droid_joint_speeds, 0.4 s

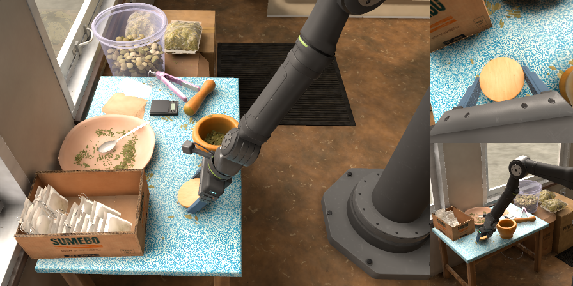R joints -66 94 54 108 -12 92, 347 629 19, 37 34 -87, 68 -74 0, 87. Camera -98 977 859, 48 -45 -75, -69 -72 0

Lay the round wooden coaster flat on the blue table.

[0.00, 0.00, 0.00, -0.01, 0.00, 0.01, 0.00]
